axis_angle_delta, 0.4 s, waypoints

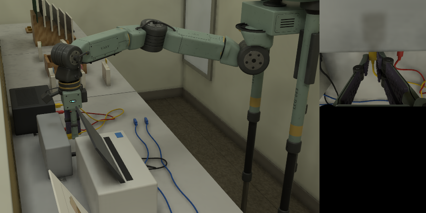R 875 49 65, -2 -1 -100, -2 -100 1, 15. Base. Camera 1048 1262 666, -32 -86 -39, -94 35 1

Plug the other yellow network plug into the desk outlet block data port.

position: 1.1 0.0 -0.2; rotation: 0.13 -0.99 0.02 2.7; gripper: 0.0
base: 0.0 0.0 0.0
